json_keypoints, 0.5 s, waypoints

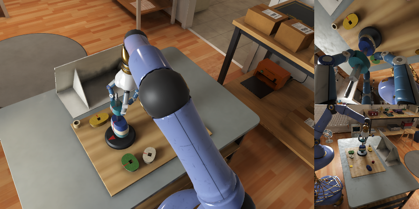R 538 -135 205, 6 22 -97, -98 -20 -10, 60, tips 0 -42 147, 25 14 144, -38 22 147. Base. Camera 115 278 861, 37 -56 -74, -79 -61 6
{"arm": {"points": [530.6, -161.3, 321.9, 576.8, -127.0, 209.2, 498.6, -142.7, 200.9], "thumb": [0.0, -42.1, 146.5], "index": [24.9, 14.2, 144.3], "middle": [-37.6, 22.1, 146.9]}, "base": [0.0, 0.0, 0.000]}

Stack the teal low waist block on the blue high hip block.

{"arm": {"points": [525.9, -173.8, 252.0, 569.3, -129.1, 144.3, 505.9, -141.1, 133.6], "thumb": [0.0, -32.1, 145.2], "index": [24.8, 14.2, 144.4], "middle": [-27.5, 9.4, 144.0]}, "base": [0.1, 0.2, 0.000]}
